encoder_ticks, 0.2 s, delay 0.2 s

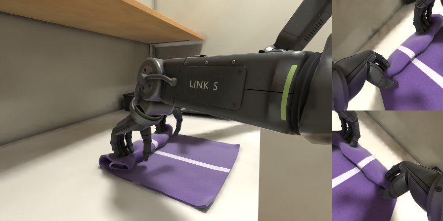R joints 27 14 -61 86 0 -60 59, 499 18 34, 4 10 -99, 99 13 5, 37, tips 13 15 104, 18 64 105, 3 65 105, -10 64 102, -23 66 92. L joints 7 25 -25 96 18 -52 19, 500 173 31, 3 -9 -100, -98 17 -5, 38, tips 13 -14 104, 18 -64 105, 3 -65 105, -10 -64 102, -23 -66 92. Torso joints 841. Base. Camera 260 481 220, 45 -86 -22, -89 -46 -1
2359,2204,1352,3023,2050,1364,2720,37,13,15,104,18,64,105,3,65,105,-10,64,102,-23,66,92,2126,2336,1762,3137,2254,1461,2268,38,13,-14,104,18,-64,105,3,-65,105,-10,-64,102,-23,-66,92,841,0,0,2048

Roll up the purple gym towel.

2422,2187,1376,3004,2183,1290,2644,37,12,15,105,18,65,105,3,65,105,-11,65,102,-23,66,92,2208,2336,1750,3123,2321,1333,2251,37,13,-14,104,18,-64,105,3,-64,105,-11,-65,102,-23,-66,92,841,0,0,2048
